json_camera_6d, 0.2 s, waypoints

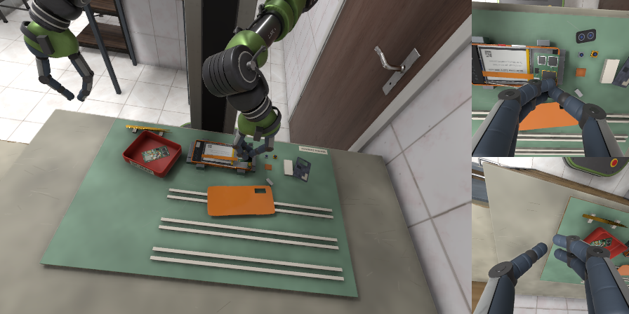R -384 -153 544, -5 75 66, 96 -15 25, 8, tips 0 -13 145, 12 12 147, -12 12 147. L 37 -12 579, -11 55 83, 99 17 2, 0, tips 0 5 144, 12 -2 144, -12 -10 148. Base. Camera 1388, 13 -56 -82
{"right": {"position": [-0.384, -0.153, 0.544], "rotation": [-0.282, -0.642, 0.713, 0.958, -0.148, 0.246], "gripper": 0.008, "thumb": [0.000, -0.013, 0.145], "index": [0.012, 0.012, 0.147], "middle": [-0.012, 0.012, 0.147]}, "left": {"position": [0.037, -0.012, 0.579], "rotation": [0.130, -0.821, 0.556, 0.986, 0.169, 0.019], "gripper": 0.000, "thumb": [0.000, 0.005, 0.144], "index": [0.012, -0.002, 0.144], "middle": [-0.012, -0.010, 0.148]}, "base": [0.000, 0.000, 0.000]}

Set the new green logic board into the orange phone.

{"right": {"position": [-0.385, -0.153, 0.543], "rotation": [-0.289, -0.637, 0.714, 0.956, -0.155, 0.249], "gripper": 0.008, "thumb": [0.000, -0.013, 0.145], "index": [0.012, 0.012, 0.147], "middle": [-0.012, 0.012, 0.146]}, "left": {"position": [0.040, -0.009, 0.587], "rotation": [0.113, -0.827, 0.551, 0.988, 0.151, 0.025], "gripper": 0.000, "thumb": [0.000, -0.006, 0.139], "index": [0.012, 0.003, 0.142], "middle": [-0.012, 0.002, 0.142]}, "base": [0.000, 0.001, 0.000]}
